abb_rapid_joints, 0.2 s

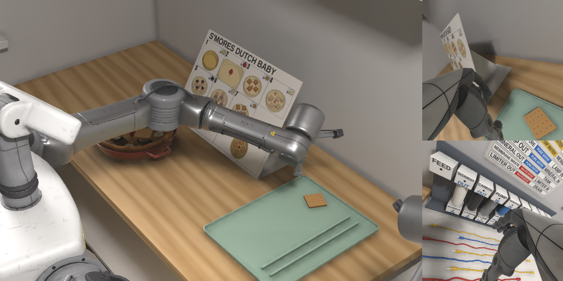R joints 63 71 -38 82 -116 79 -144, 714 -410 237, 0 0 -100, 97 -26 0, 104, tips 9 -10 133, 25 112 135, 7 113 135, -11 113 131. L joints 80 32 -76 72 57 -105 124, 778 191 104, -1 0 -100, -32 -95 0, 36, tips 13 -15 126, 16 -87 128, 7 -47 81, -11 -44 71. Torso joints 693. Base. Camera -81 -942 1163, 39 72 -57, 87 -48 -1
T_ROB_R: MoveAbsJ [63.1,71.3,-38.5,81.9,-115.7,79.5,-144.3], vmax, fine, tool0;
T_ROB_R: g_MoveTo 103.7;
T_ROB_R: Set_thumb [8.8,-10.0,133.1];
T_ROB_R: Set_index [24.9,112.2,134.9];
T_ROB_R: Set_middle [6.5,112.7,135.3];
T_ROB_R: Set_ring [-11.4,113.1,131.3];
T_ROB_L: MoveAbsJ [79.7,32.2,-76.3,72.4,57.1,-105.4,124.1], vmax, fine, tool0;
T_ROB_L: g_MoveTo 36.1;
T_ROB_L: Set_thumb [13.4,-14.7,126.4];
T_ROB_L: Set_index [15.8,-87.2,128.1];
T_ROB_L: Set_middle [6.9,-46.9,80.5];
T_ROB_L: Set_ring [-10.7,-43.8,71.3];
Set_torso [693.4];
Set_base [0.0,0.0,0.0];

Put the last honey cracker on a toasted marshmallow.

T_ROB_R: MoveAbsJ [63.2,71.3,-38.4,81.8,-115.6,79.5,-144.3], vmax, fine, tool0;
T_ROB_L: MoveAbsJ [82.1,21.7,-79.2,55.6,57.2,-100.6,121.1], vmax, fine, tool0;
T_ROB_L: g_MoveTo 35.9;
T_ROB_L: Set_thumb [13.6,-14.8,126.4];
T_ROB_L: Set_middle [6.9,-46.9,79.7];
T_ROB_L: Set_ring [-10.7,-43.9,70.7];
